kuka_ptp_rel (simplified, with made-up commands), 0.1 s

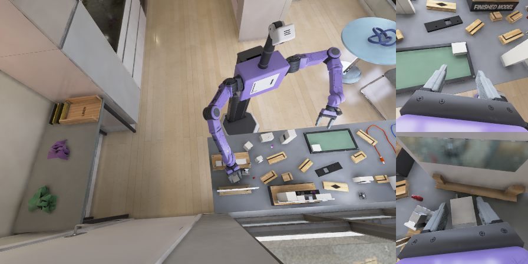R joints 116 50 22 82 99 11 19, 651 -428 51, 64 6 -77, 10 -100 0, 67. L joints 116 88 52 116 82 44 -22, 526 325 140, 55 -38 -74, -58 -82 0, 69. Torso joints 795. Base. Camera 741 -630 1347, -39 5 -92, 33 94 -9

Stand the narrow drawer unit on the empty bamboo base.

R: PTP_REL {A1 0.12, A2 -0.01, A3 -0.14, A4 0.10, A5 -0.08, A6 -0.06, A7 0.16}
L: PTP_REL {A1 0.02, A2 0.08, A3 0.01, A4 0.07, A5 -0.05, A6 0.04, A7 -0.01}
